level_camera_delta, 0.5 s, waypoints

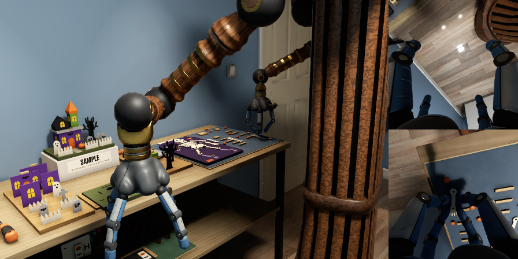R 335 501 1822, 0 100 0, -97 0 24, 35, tips 0 -27 179, 27 0 179, 0 27 179, -27 0 179. L -135 432 730, 0 100 0, 53 0 85, 195, tips 0 110 179, 110 0 179, 0 -110 179, -110 0 179. Base. Camera 559, -1 26 97, 100 4 0

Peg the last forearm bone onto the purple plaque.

R500532499t500500500i500500500m500500500r500500500 L500500500 B500500500
